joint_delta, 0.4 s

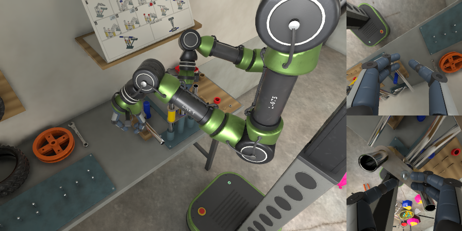R joints -39 12 91 41 -103 96, 392 120 230, 1 0 -100, 68 -73 1, 25, tips 0 -22 130, 12 20 131, -12 20 131. L joints 25 -12 130 -16 -81 -158, 380 393 293, 0 0 -100, 65 76 -1, 17, tips 0 18 145, 12 -17 147, -12 -16 146. Torso joints 833. Base. Camera -62 656 960, 44 -46 -77, -69 -72 4

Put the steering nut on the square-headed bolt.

R446403651472500589498t500502500i500499500m500499499 L499499501499500501501t500500500i500500500m500499500 B500500500
